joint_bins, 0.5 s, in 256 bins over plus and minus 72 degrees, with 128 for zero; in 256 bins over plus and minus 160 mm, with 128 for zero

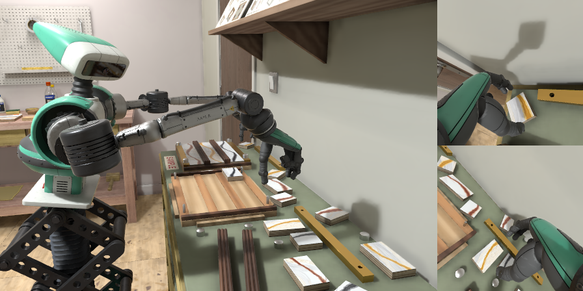R joints 119 77 -97 88 98 -65 -5, 567 -417 170, 0 1 -100, 96 29 0, 64, tips 15 7 124, 24 86 126, 6 87 125, -10 41 66, -21 39 60. L joints 100 36 -91 43 64 -63 48, 735 414 70, 0 0 -100, -82 -58 0, 69, tips 15 -5 125, 24 -88 126, 6 -89 125, -10 -40 66, -21 -39 60. Torso joints 203. Base. Camera 258 -1189 463, 20 95 -25, 98 -21 -2

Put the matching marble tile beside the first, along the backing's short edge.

128 128 128 128 128 128 128 170 128 128 128 128 128 128 128 128 128 128 128 128 128 128 128 122 129 128 129 126 133 131 163 128 121 128 128 130 128 128 131 128 128 128 126 128 128 126 128 128 128 128
